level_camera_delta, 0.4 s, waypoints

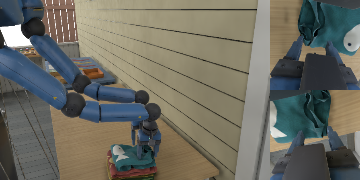R 39 634 937, -9 99 11, 97 7 22, 65. L 12 634 1046, -4 99 -14, -98 -7 -21, 65. Base. Camera 753, -1 33 95, 100 3 0

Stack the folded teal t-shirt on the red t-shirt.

R535500508505502481500 L537500508504499480500 B500500500
